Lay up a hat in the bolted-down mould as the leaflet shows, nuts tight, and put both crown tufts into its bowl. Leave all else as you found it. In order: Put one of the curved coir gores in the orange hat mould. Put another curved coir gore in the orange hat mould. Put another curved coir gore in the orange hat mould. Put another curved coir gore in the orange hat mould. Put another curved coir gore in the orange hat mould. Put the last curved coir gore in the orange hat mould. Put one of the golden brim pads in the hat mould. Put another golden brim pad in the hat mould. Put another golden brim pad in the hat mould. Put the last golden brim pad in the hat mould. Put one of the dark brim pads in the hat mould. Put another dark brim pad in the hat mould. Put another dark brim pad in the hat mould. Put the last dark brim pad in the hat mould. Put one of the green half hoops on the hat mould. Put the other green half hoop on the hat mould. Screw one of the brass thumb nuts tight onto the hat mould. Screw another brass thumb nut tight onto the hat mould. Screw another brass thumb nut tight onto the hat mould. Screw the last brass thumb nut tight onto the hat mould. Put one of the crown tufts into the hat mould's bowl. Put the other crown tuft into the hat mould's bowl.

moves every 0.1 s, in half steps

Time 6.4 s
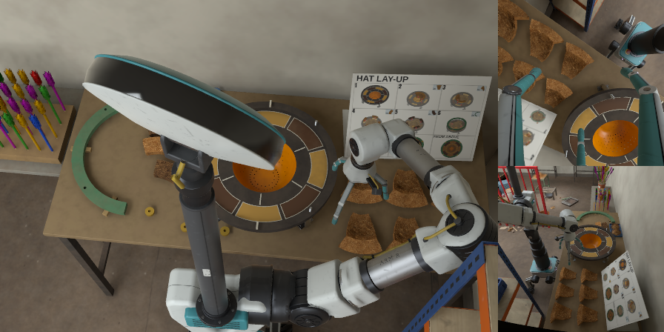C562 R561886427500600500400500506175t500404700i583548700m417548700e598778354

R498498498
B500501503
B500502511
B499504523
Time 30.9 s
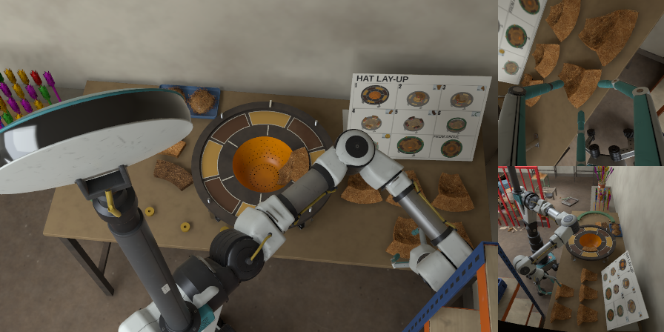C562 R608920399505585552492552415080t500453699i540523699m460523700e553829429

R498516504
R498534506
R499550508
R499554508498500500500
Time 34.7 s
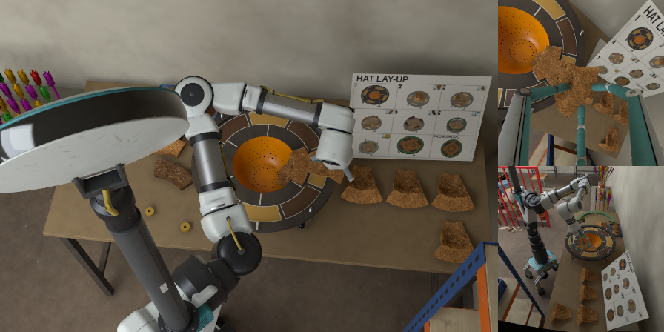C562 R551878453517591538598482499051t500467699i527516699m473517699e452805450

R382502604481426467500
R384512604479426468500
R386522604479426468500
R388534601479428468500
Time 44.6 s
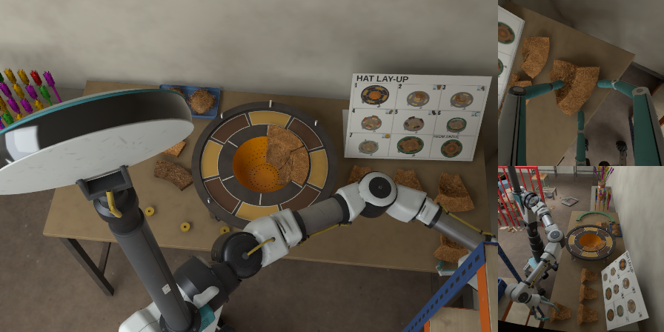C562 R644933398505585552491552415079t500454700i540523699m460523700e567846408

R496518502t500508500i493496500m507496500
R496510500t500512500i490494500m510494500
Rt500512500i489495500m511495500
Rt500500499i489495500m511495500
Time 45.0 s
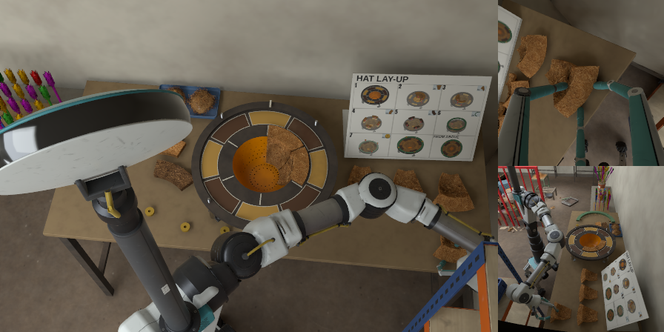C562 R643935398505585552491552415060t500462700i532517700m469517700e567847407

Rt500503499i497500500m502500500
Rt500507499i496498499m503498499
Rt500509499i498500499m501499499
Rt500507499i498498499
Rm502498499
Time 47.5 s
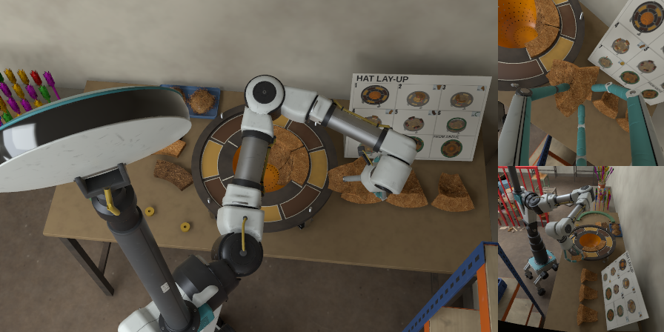C562 R569886443496590543599499512050t500467699i526516699m475516699e499808455

R376434574502418470500e347450498
R374440577502418470500e348456486
R374448577504416470500e350464478
R372458575504416470500
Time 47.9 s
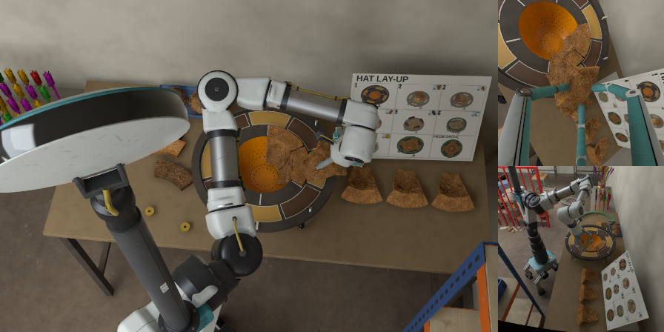C562 R547877456492591541580481557049t500467699i526516699m475516699e471801453

R370472577504416470500
R370486577504416470500
R370500579506416471500
R370516579506416471500
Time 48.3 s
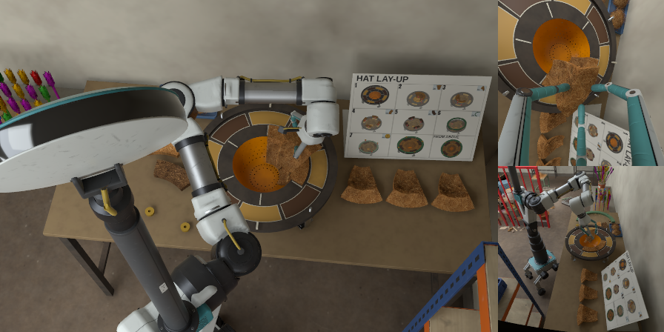C562 R524875469489592538538468587049t500467699i525516699m475516699e445803447

R370530579508416473500
R370540577508418473500
R370546577508418473500
R381552572508426477500
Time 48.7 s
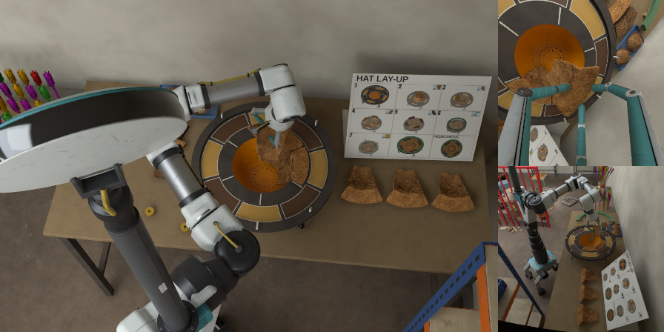C562 R502882483486592536487463592048t500468699i525516699m475516699e426812439

R401558562507440481500e441554469
R428568550505458488500e466548483
R453576540503476494500
R473574532504488498500
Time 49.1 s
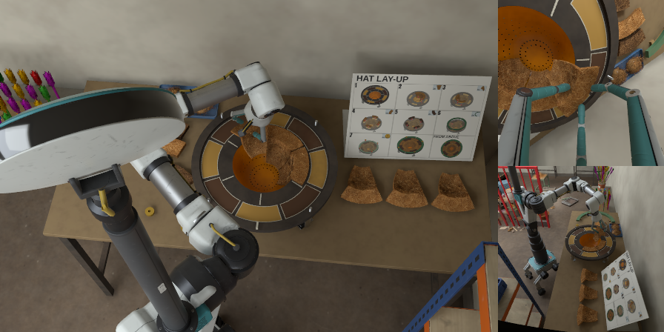C562 R489894492484593534463462585048t500468699i525516699m475516699e417821434

R484562523
R491540513
R496520504
hold
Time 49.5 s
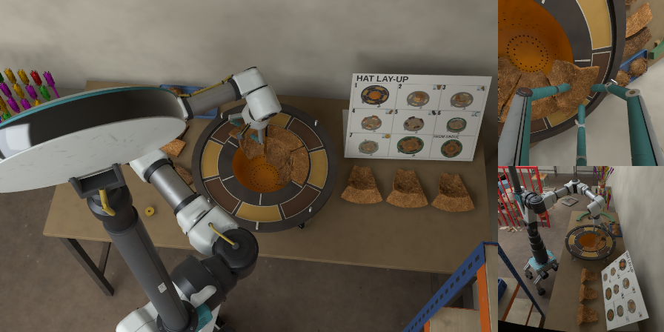C562 R487902494483592535462461584048t500468699i525516699m475515699e417826434

Rt500506499i496496499m504497499
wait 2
R500496496
hold
R502496494
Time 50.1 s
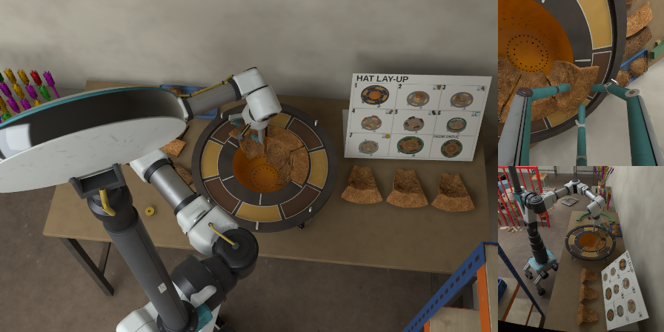C562 R488902494483592535462461584046t500469699i525515699m476516699e417826434

R501496492
hold
R502496496
hold
hold
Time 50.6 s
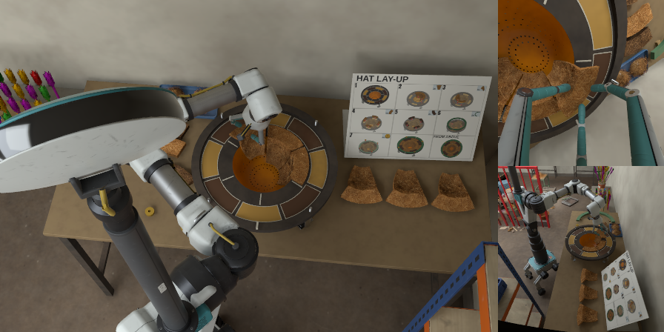C562 R488902494483592535462461584046t500469699i524515699m476516699e417826434

hold
R498512494500500498500
R497526490
R497536490
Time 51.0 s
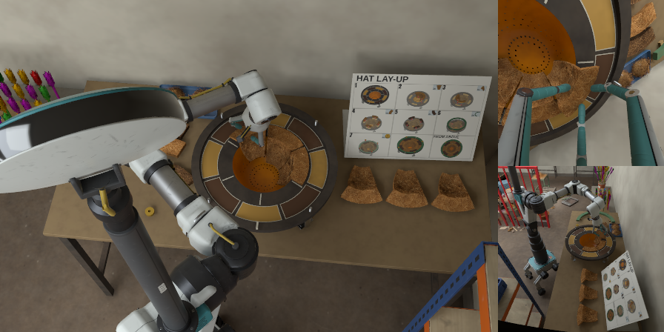C562 R488905493484592535462462584046t500469699i524515698m476516699e416828434

R500538494
R502534496
R502528498500502500500t500503500i497498500m502497500
Rt500501500i499499500m501499500
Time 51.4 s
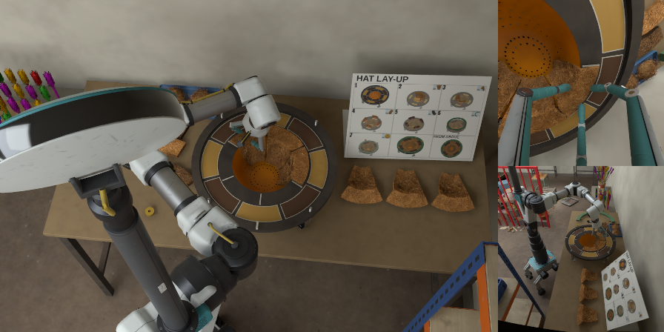C562 R488911493484592535462462584045t500469699i524515699m476515699e416832434

R500506498t500499500i501500500m499501500
Rt500499500i502501500
Rt500498500i503502500m497502500
Rt500498500i503502500m497502500
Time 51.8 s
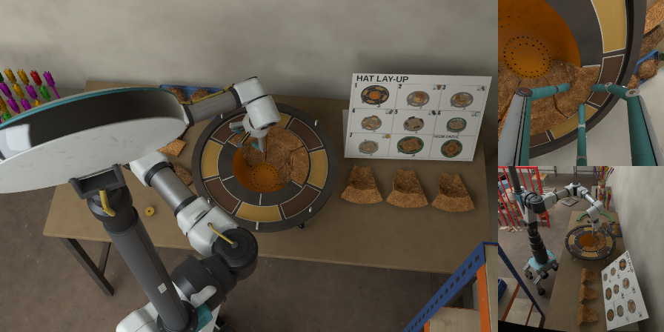C562 R488911493485592535462462585050t500467699i526516699m475517699e416832434

Rt500494500i507503500m492504500
Rt500490500i512505500m487506500
Rt500492500i509504500m489504500
Rt500497501i505502501m495501501
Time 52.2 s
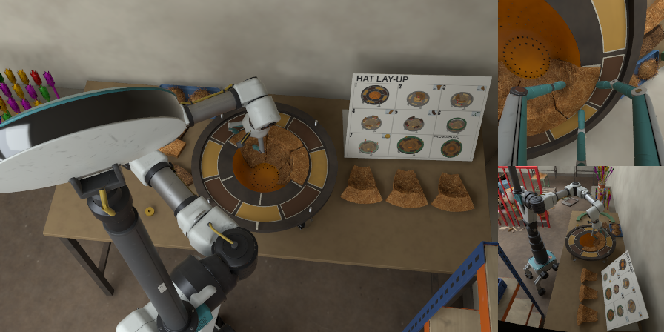C562 R488911493484592535462462584073t500457699i536521699m463522699e416832434

hold
R500496498t500501500
R498494502
R496494504
R496492504
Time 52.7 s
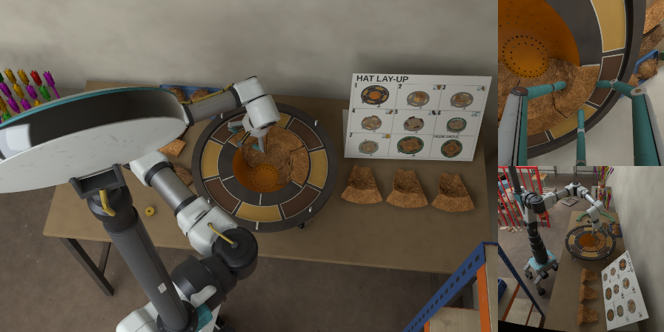C562 R488911494485592535462462585072t500458700i537521700m463521700e416832434

R496494504
R496494504
R496494504
R496494502
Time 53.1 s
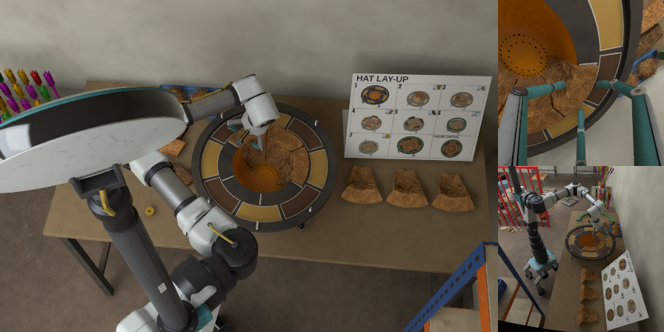C562 R487911495485592535462462585072t500458699i537521700m463521700e416832434

R498494500
hold
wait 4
R500498500
hold
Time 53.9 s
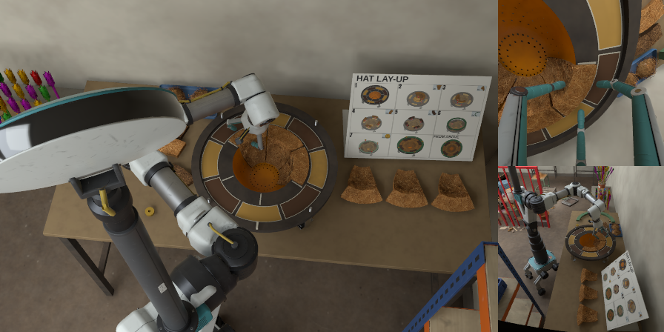C562 R487910496484592535462462585073t500457700i537521700m463521700e416832434

hold
Rt500502500
hold
Rt500503500
hold
R500490494
R503476488
R510456481500506502500t500498500i503502500m497502500e502472502
